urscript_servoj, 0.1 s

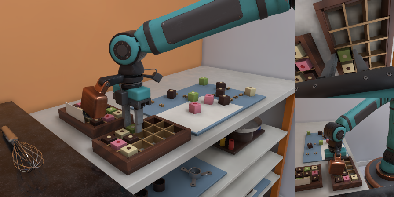R joints -45 8 102 0 69 -62, 531 468 49, 0 0 -100, -96 -28 0, 41. Camera -91 720 371, 85 -41 -34, -45 -89 -3
servoj([-0.7828, 0.1422, 1.7801, -0.0009, 1.2117, -1.0763])
rq_move(160)

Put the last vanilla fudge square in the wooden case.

servoj([-0.7833, 0.1399, 1.7668, 0.0007, 1.2297, -1.0764])
